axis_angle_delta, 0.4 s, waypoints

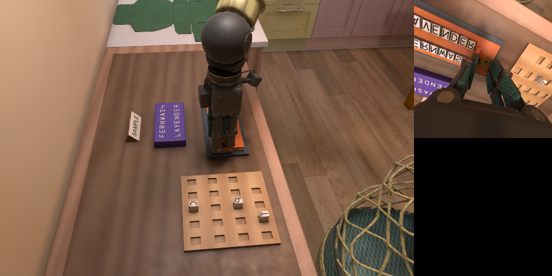R 679 89 60, 0 0 -100, -35 94 0, 28. Camera 630 606 555, 11 -71 -70, -99 -16 1

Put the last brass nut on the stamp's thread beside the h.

position: -0.9 0.9 0.0; rotation: 0.00 0.00 1.00 50.8; gripper: 2.7
